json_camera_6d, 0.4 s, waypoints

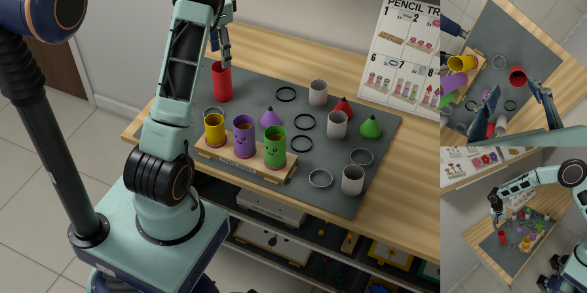R 1 -259 1580, 8 67 74, -38 -67 65, 71. Base. Camera 1189, -8 -66 -74
{"arm": {"position": [0.001, -0.259, 1.580], "rotation": [-0.923, 0.329, -0.199, -0.376, -0.665, 0.645], "gripper": 0.071}, "base": [0.000, 0.000, 0.000]}

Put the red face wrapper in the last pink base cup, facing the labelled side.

{"arm": {"position": [-0.001, -0.263, 1.594], "rotation": [-0.861, 0.422, -0.286, -0.503, -0.616, 0.606], "gripper": 0.071}, "base": [0.000, 0.000, 0.000]}
